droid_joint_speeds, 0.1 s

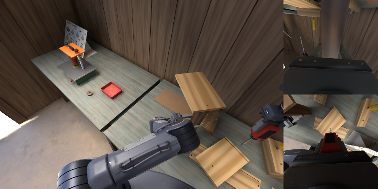R joints 4 3 -15 101 -20 71 -13, 365 -387 372, 0 0 -100, 0 -100 0, 42. L joints -55 99 -46 93 -17 -95 -146, 482 -199 164, 34 -94 0, 94 34 1, 60. Torso joints 590. Base. Head 12 49. Camera 48 14 840, 64 14 -76, 21 -98 0

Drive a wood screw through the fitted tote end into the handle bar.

[-0.34, 0.06, 0.30, -0.57, 0.00, 0.70, 0.44, 0.71, 0.00, 0.00, 0.00, 0.00, 0.00, 0.00, 0.00, 0.55, 0.000, 0.000, 0.000, 0.00, 0.00, 0.00]
